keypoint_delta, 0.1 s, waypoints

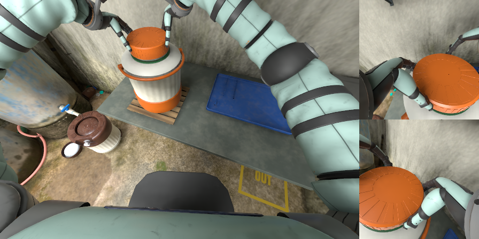R -58 232 484, -36 93 -10, -16 5 99, 81, tips 8 -11 102, 15 91 103, 3 87 106. L -172 231 462, 56 82 6, 17 -5 -98, 81, tips 4 10 102, 14 -94 101, 2 -88 105. Base. Camera 1340, 0 87 50, 100 0 0

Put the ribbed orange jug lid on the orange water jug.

R496500498499501509499500492t505502501i503497501m500501500 L504500501498500503502500494t507493503i503505502m501501500 B500500500
